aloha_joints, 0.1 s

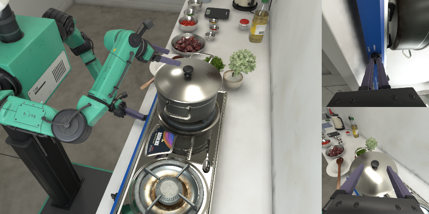R joints 74 5 -59 89 -136 70 30, 497 201 400, 60 56 -58, 68 -73 0, 70. L joints -19 42 -41 72 -134 -58 81, 359 190 46, 97 -26 0, 0 0 100, 9. Torso joints 862. Camera 678 -569 988, -19 65 -73, 97 25 -3
[-0.324, 0.739, -0.715, 1.262, -2.335, -1.021, 1.417, 0.11, 1.295, 0.081, -1.032, 1.556, -2.378, 1.225, 0.527, 0.88, 0.862]

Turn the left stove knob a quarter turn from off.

[-0.326, 0.728, -0.713, 1.262, -2.330, -1.019, 1.406, 0.44, 1.295, 0.082, -1.031, 1.557, -2.377, 1.225, 0.525, 0.88, 0.862]
